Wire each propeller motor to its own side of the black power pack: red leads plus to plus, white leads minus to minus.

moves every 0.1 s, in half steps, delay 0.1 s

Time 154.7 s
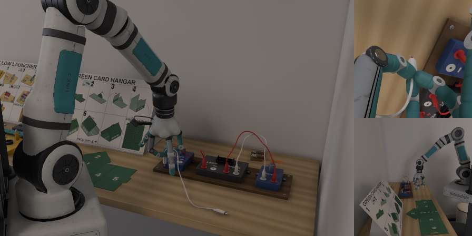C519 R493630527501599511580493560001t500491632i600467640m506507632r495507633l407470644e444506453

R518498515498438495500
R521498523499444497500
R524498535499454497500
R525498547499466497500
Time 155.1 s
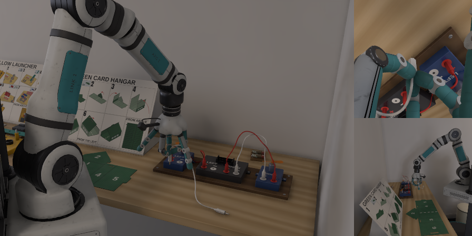C519 R497629531499600509546492588001t500491632i600467640m506507632r495507633l409470645e448508457

R526498558499476497500
R529498562501484498500
R525498555501488498500
R519498541500492500500
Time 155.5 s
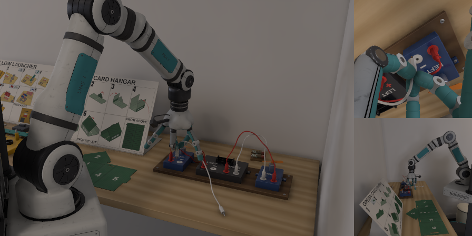C519 R503630543499600508531492595001t500491632i600467640m506507632r495507633l409470645e454512466

R510498522502496501500
hold
R501496498
R499496497501500498500
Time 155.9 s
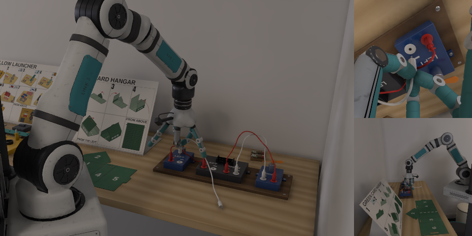C519 R505630548498600509528492596001t500491632i600467640m506507632r495507633l409470645e456515470

hold
hold
hold
R499502497
R499508497497500501500
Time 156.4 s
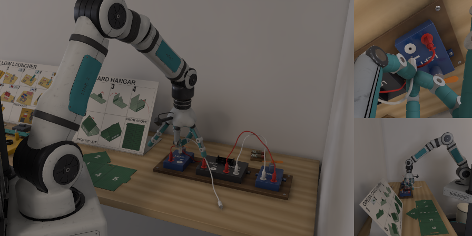C519 R505629548499600509528492596001t500491632i600467640m506507632r495507633l409470645e456515470

R500510500
R500510500
R499510497
R499510497498498499500
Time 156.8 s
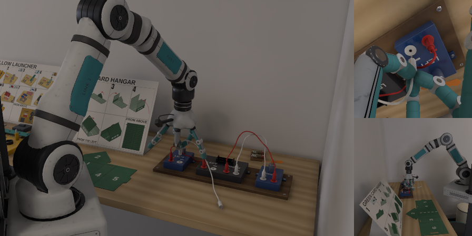C519 R505632548498600508528493596001t500491632i600467640m506507632r495507633l409470645e457516472

R501508498
R500508500
R498510499
R497510497
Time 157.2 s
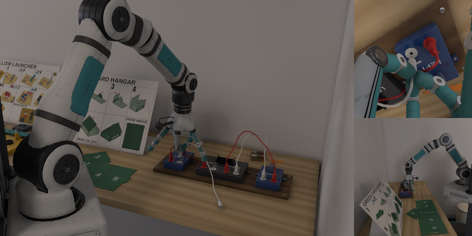C519 R506634548498600507527494596001t500491632i600467640m506507632r495507633l409470645e458517473

R499510497
R499510497
R499512497
R499514497
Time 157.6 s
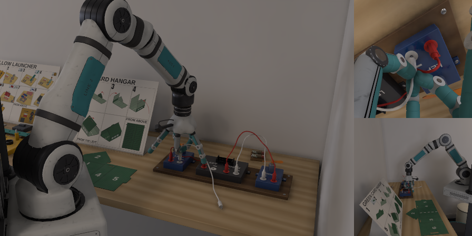C519 R505636548498600507527494596001t500491632i600467640m506507632r495507633l409470645e458518474

R499514497
R497514497
R497520497
R499520497
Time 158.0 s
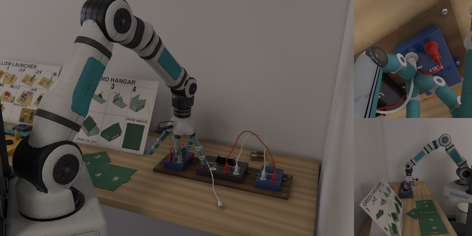C519 R505638548499600507527494596002t500491632i600467640m506507632r495507633l409470645e459518474

hold
hold
hold
R499506497
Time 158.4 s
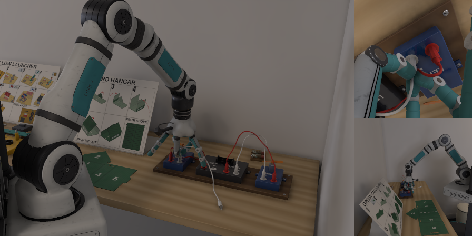C519 R505639548499600507527494596002t500491632i600467640m506506631r495507632l409470645e459518475

R499504497t500512490
Rt500507493i503499498m496496494r504494493l495499497
Rt500496498i508497493m502504499r498503498l485495490
Rt500489501m506510501r494509500l485495490
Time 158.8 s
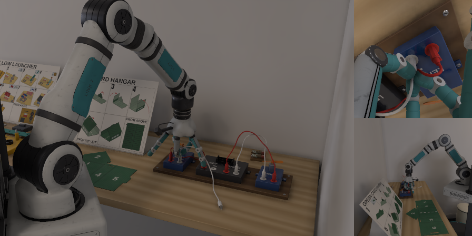C519 R505639548498600507527494596002t500491631i601467639m506507631r495507632l407470643e459518475

R499500497t500487502i506498495m507511502r493510501l486495490
Rl489497491
Rt500497501m503504501r497504501l493498494
R499498497i504499497
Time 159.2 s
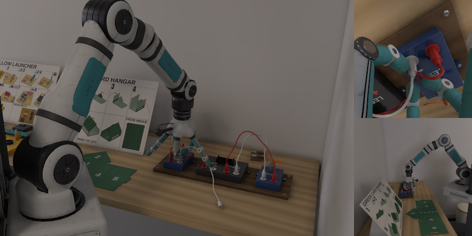C519 R505639548498600507527494596025t500478633i606465635m512517632r488517632l390464632e459518475

R499496497t500499500i504499497m501502500r499502500
R499488497498500499500t500495500i504499497m503504500r497504500
R499476497t500491500i504499496m505507500r495507500
R499452497505500494500t500489502m506509502r493509502
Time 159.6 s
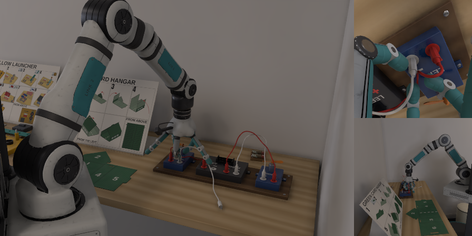C519 R505638548499600506527495596032t500476633i610464632m514519632r486519632l388464629e459518475

R498430495515500487500t500491503m506508504r494508504
R494408493527502479500
R495396491537502473500
R498392486543504469500
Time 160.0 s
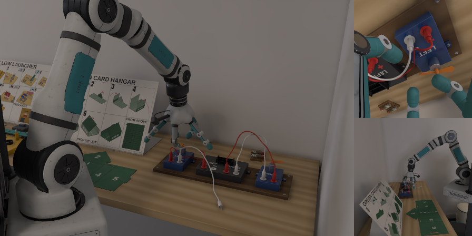C519 R505622548510598520526478594052t500466636i612464629m520528636r480528636l388464629e452511465

R504400477545508470500
R514422460539518478500
R525450441531530490500t500503498m499499498r501499498
R538482421520542505500t500507497m497496497r503496497
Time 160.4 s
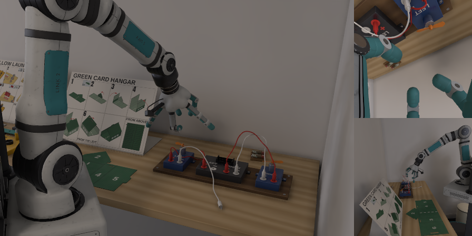C519 R508603542531584545528447580053t500465636i612464629m521528636r480528636l387464629e437504443

R547508407510550516500t500510497m495493497r505493497
R555534404504552526500t500510498m494491498r506491498
R556552407498552532500t500506499m494492499r504495499
R555568413492552538500t500503500r503495499
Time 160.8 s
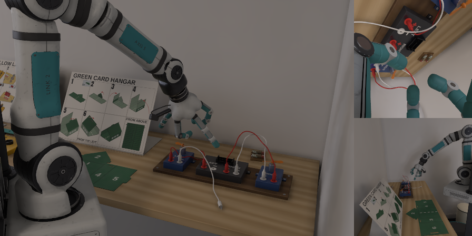C519 R518607523535585539561448560034t500476632i612464629m515521633r485521633l387463629e433503436

R555578417488552541500t500502501r502497500
R554584419484552541500t500503499i499500501m499499499r501498499l501500501
R554584419483552538500t500501500i501500500m500499500r501499500l500500499
R553582423480552535500
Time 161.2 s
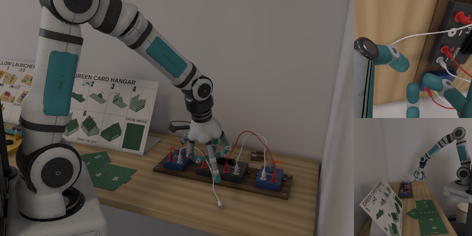C519 R529624506519596520591475534026t500479632i612464629m512517633r487518632l387463629e445505444

R549578426480550530500l499500499
R542566438480542524500
R531550451484532517500
R517526473490518508500
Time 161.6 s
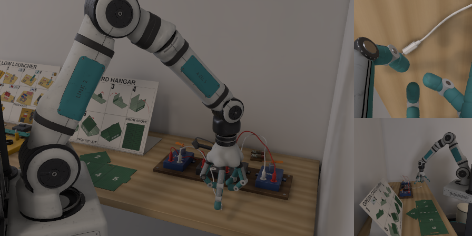C519 R538640491501600503600498503026t500479633i612464630m513517633r487517632l387463628e465512452

R505508489
R499498497i502499498
hold
hold
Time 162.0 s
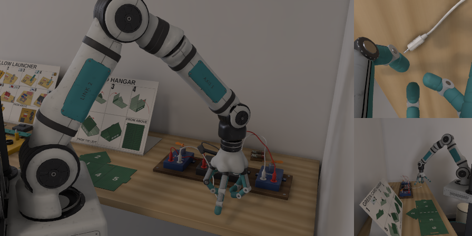C519 R540642489499600500600501498026t500479633i612464630m513517633r487517632l387463629e470515453

Ri500500499
R497502501
R495510506500498500500
R491522516500494500500
R486534526501492498500i500500501
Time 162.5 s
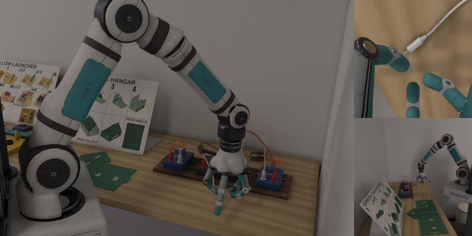C519 R539643489499600500600501499026t500479633i612464629m513517633r487517632l387463629e470515454

R483540527501492498500
R486540522500494500500i500500501
R492534514500496500500
R496526505
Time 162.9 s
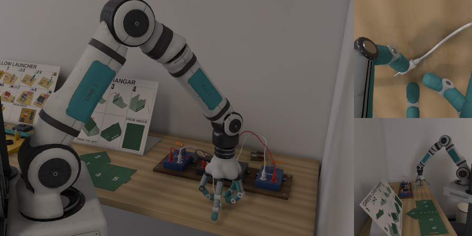C519 R536651495500600500600500504026t500479633i613463629m513517633r487517632l387463629e473518458

R498514499i501500499
R499504497
hold
Rt500502500m499499500r501499500
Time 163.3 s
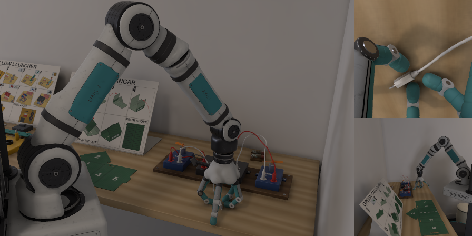C519 R536655496500600500600500505026t500479633i612464630m513516633r487517632l387463629e475519460

Rt500505500m497496500r503496500
hold
Rt500505500m497496500r503496500
Rt500505500m497496500r503496500
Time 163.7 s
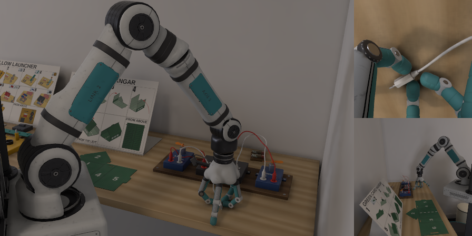C519 R536655496500600500600500505018t500484633i611464631m510513633r490514632l387463629e475519460

Rt500505500m497496500r503496500
Rt500505500m497496500r503496500
Rt500499500m497496500r499500500
Rt500501499i501499499m499499499r501499499
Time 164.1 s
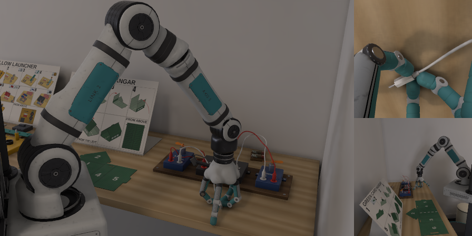C519 R536655496500600500600500505009t500488633i611464631m508510633r492512633l387463629e475519460

Rt500505497i499500500m497497497r503496497l503501503
Rt500508495i496501503m496496496r505494496l506502505
Rt500508494i494502505m496495495r505494495l506502505
Rt500507495i494502505l506502505
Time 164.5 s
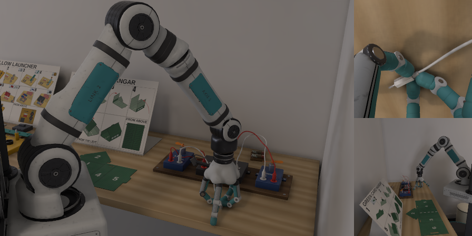C519 R536655496500600500600500505008t500489632i609465632m507509632r493511633l390465632e475519460

Ri494502505l506502505
Ri494502505l506502505
Ri494502505l506502505
hold
Ri494502505l506502505
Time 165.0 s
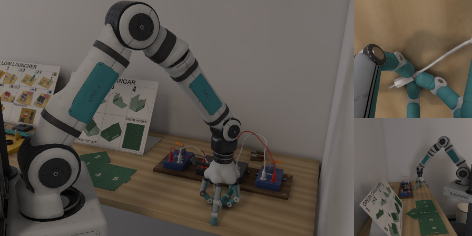C519 R536655496500600500600500505007t500489632i606465635m506509632r493511632l394466635e475519460

R499498497
R499494497501498498500
R496490498501494498500
R493486501501486498500
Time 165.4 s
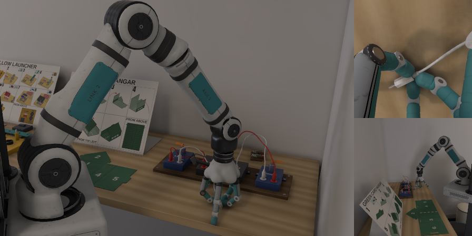C519 R536654496500600500600500506007t500489632i603467638m506509632r493511632l397467638e474519459

R486482507500472500500
R478480510500460500500
R472482514500448500500
R469486515500440500500
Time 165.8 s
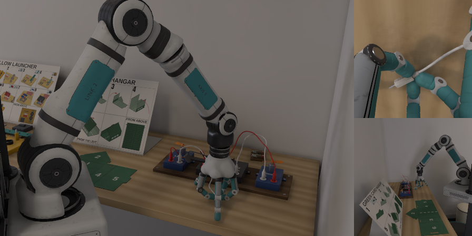C519 R533651498500600500596500529007t500489632i601467639m506509632r493511632l400468640e471517459

R468488518500438500500
R466488517500436500500
R467488516500436500500
R467486516500436500500
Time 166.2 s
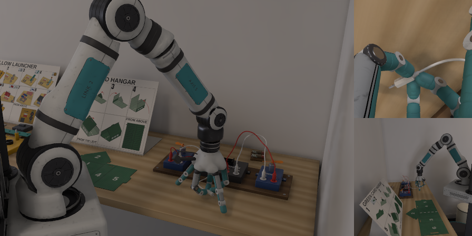C519 R526648502500600500572500569007t500489632i601467639m506509632r493511632l400468640e467515459

R467488516499436502500
R466488517499436502500
R466486517502436501500
R467486516502436501500
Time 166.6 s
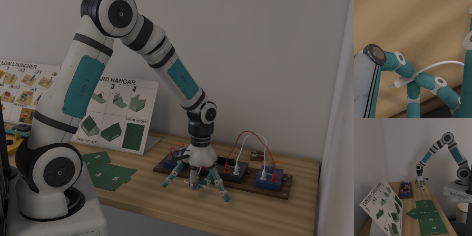C519 R519646506500600499533501594007t500489632i601467639m506509632r493511632l400468640e462513459

R467488516500436500500
R466488517500436500500
R466488517500436500500
R467486516500436500500
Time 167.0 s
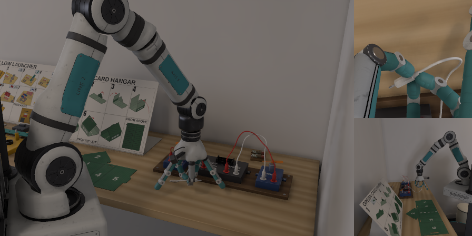C519 R512644510500600500486500599007t500489632i601467639m506509632r493511632l400468640e458511459

R467486516500436500500
R467488516501436503500
R468488518501436503500
R469490519500438500500
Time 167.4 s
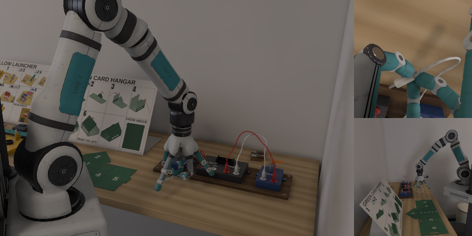C519 R505641514500600500442500581007t500489632i601467639m506509632r493511632l400468640e454510458

R473496525500442500500
R481506533500450500500
R490516546502460501500
R497524554502468501500
